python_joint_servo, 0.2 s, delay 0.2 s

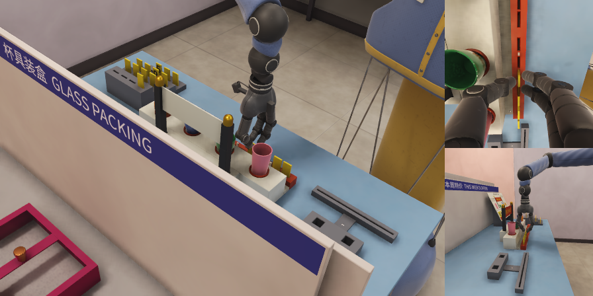R joints 102 29 -116 117 -69 1 -16, 640 -99 85, -1 -2 -100, -98 -20 2, 9, tips 0 -17 177, 15 15 179, -15 15 178. Torso joints 695. Base. Camera 1329 681 942, -45 -61 -65, -83 56 6
arm.servo_j([1.776, 0.508, -2.022, 2.044, -1.202, 0.013, -0.280])
arm.gripper.move(0.009)
arm.move_thumb(0.000, -0.017, 0.177)
arm.move_index(0.015, 0.015, 0.179)
arm.move_middle(-0.015, 0.015, 0.178)
torso.move(0.695)
base.move(0.000, 0.000, 0.000)

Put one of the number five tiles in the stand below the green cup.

arm.servo_j([1.821, 0.595, -2.014, 2.074, -1.226, 0.039, -0.337])
arm.gripper.move(0.013)
arm.move_index(0.015, 0.018, 0.179)
arm.move_middle(-0.015, 0.016, 0.178)
base.move(0.000, 0.000, -0.001)
